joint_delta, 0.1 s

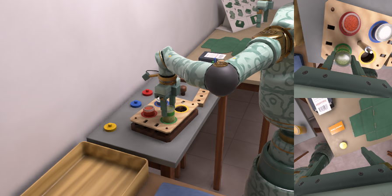R joints 149 79 -125 117 146 -123 70, 382 -400 224, 0 -1 -100, 14 -99 1, 110. L joints 91 97 -89 122 118 -101 64, 334 463 90, 0 0 -100, 14 -99 0, 47. Torso joints 310. Base. Camera -338 1256 705, 62 -63 -47, -73 -68 -5

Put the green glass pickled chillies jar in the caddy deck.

R500500500500500500500500 L480496478497458550481483 B500500500
